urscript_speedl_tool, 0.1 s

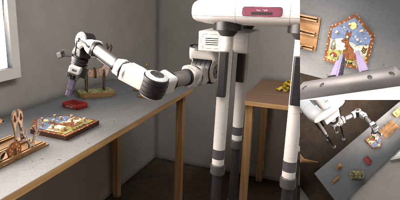R -329 378 1564, -33 94 1, 2 -1 100, 30. Base. Camera 1385, 0 25 97, 100 -1 0

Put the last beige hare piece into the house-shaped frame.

speedl(in_tool([0.028, 0.030, -0.042, 0.06, 0.06, -0.24]), a=5)
rq_move(185)
set_base([0.000, 0.000, 0.00])
